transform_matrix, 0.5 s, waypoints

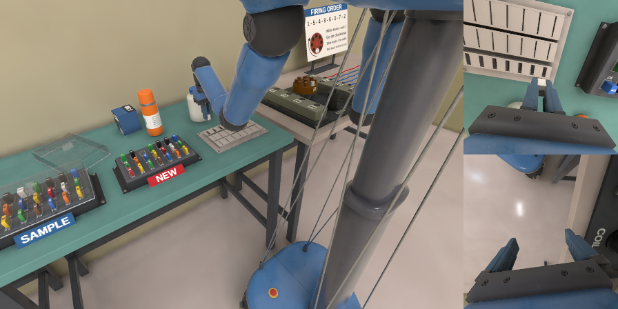R 212 -555 47, 0 0 -100, 97 24 0, 94. L 597 124 109, 1 -1 -100, 1 100 -1, 15. Base. Camera -300 568 614, 68 -42 -60, -56 -82 -6
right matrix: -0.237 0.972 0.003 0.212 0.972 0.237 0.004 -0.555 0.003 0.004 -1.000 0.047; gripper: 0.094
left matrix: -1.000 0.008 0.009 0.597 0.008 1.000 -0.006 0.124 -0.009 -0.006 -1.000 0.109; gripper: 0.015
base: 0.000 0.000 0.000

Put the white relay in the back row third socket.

right matrix: -0.237 0.972 0.002 0.212 0.972 0.237 0.004 -0.555 0.003 0.003 -1.000 0.047
left matrix: -1.000 0.007 0.007 0.595 0.007 1.000 -0.001 0.318 -0.007 -0.001 -1.000 0.109; gripper: 0.000
